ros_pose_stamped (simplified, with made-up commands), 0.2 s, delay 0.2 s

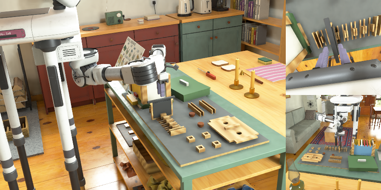R 602 57 153, 1 1 -100, 13 -99 -1, 28. Base. Camera 236 -1453 807, 16 91 -39, 98 -21 -7
pose: {position: {x: 0.6021, y: 0.0574, z: 0.1529}, orientation: {x: -0.998, y: -0.064, z: -0.003, w: 0.004}}
gripper: {position: 0.0283}
base: {forward: 0.0000, left: 0.0000, turn_left: 0.000}

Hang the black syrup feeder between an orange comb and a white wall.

pose: {position: {x: 0.6016, y: 0.0575, z: 0.1240}, orientation: {x: -0.998, y: -0.069, z: -0.006, w: 0.001}}
base: {forward: -0.0002, left: -0.0001, turn_left: 0.000}
